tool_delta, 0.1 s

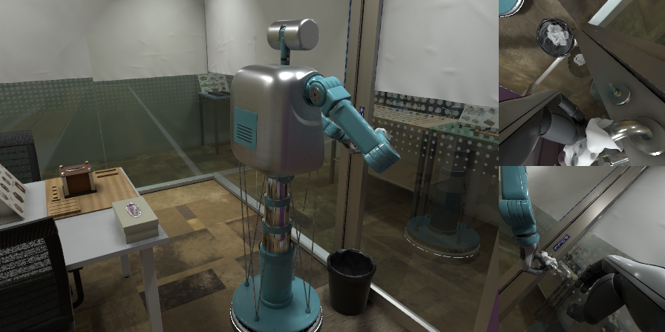R 590 475 1583, 28 77 58, 34 -64 69, 30, tips 15 24 124, 24 69 126, 7 70 125. L 603 544 1845, 91 -4 42, -14 -96 22, 0, tips 14 -45 124, 22 -52 126, 4 -52 126. Base. Camera 1517, -1 34 94, 100 2 0

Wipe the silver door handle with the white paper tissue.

R500500500500500500501t500500500 L530509499500500500500t503488495i499510496m500506497 B500500500
